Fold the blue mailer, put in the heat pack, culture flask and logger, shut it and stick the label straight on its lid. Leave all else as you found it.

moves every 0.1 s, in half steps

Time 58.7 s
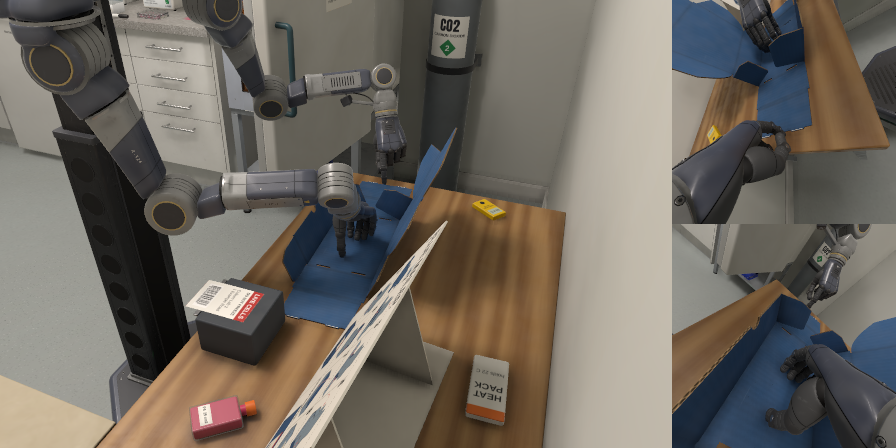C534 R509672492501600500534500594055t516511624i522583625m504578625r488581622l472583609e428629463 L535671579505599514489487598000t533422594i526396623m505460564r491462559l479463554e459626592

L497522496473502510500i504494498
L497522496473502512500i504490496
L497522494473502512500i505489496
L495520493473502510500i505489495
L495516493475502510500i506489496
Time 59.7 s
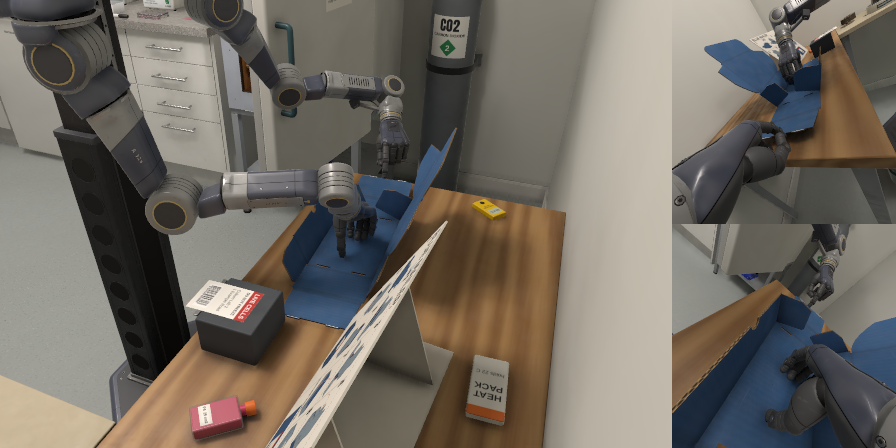C534 R509672492500600500534500594055t516510624i522582625m504578625r488581622l472583609e428629463 L535672577491595471487527595000t533422594i527398624m505460564r491462559l479463554e469620595

Rt499510499 L484486460490504503500i508481493
L486490460485502506500i504490495
Rt499509500 L486490460477500508500i503492495
L486478458483502505500i502496497e489510492
L487460455494504501500i501498499
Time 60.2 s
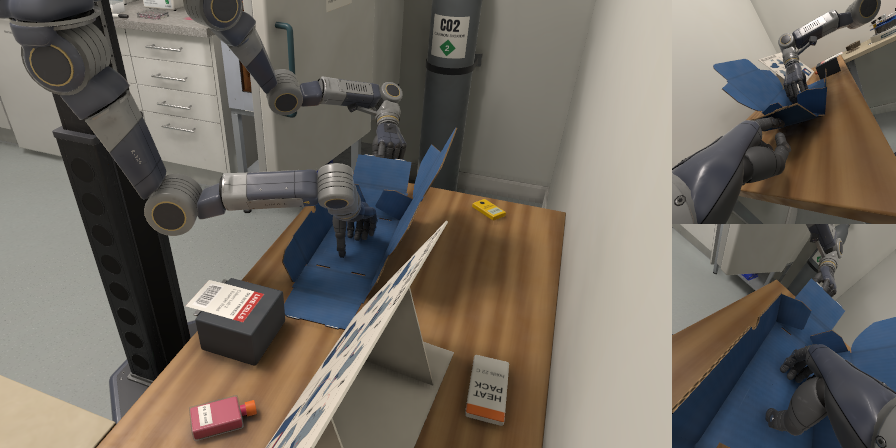C534 R509672492500600500534500594055t516511624i522583625m504579625r488581622l472583609e428629463 L531668565486589458488541590000t533422594i535378615m505460564r491462559l479463554e467623592

L489448451505508495500i498501501
L488444449511510492500i498502501
L488448445517512489500i498503501
L489454439520514487500i498502501
L488464435518516487500i497505502
